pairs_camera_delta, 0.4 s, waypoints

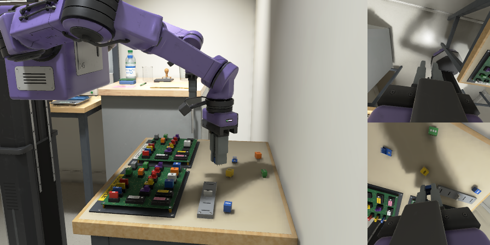R 88 89 857, 1 97 24, 39 21 -89, 14. L 37 -113 1384, 1 97 25, -14 25 -96, 19. Base. Camera 357, -1 -97 -24

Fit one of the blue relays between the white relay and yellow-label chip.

R: position x=-63 y=-44 z=+134 rotation rx=+0.5 ry=+23.6 rz=+5.9 grip=-14 | L: position x=+0 y=+0 z=+0
